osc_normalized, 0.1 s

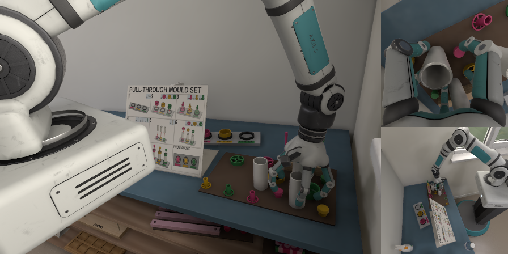R 527 -179 39, -13 12 -98, 88 48 -5, 94, tips 0 -57 146, 54 -17 146, 34 47 146, -30 41 147, -48 -16 147. Base. Camera -2 -375 495, 61 67 -42, 68 -72 -13

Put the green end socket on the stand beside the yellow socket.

[0.000, 0.000, 0.000, 0.000, 0.000, 0.000, -0.16, 0.000, 0.000, 0.000, 0.000, 0.000, 0.000, 0.000, 0.000, 0.000, 0.005, -0.010, 0.000, 0.016, 0.012, 0.001, 0.000, 0.000, 0.000]
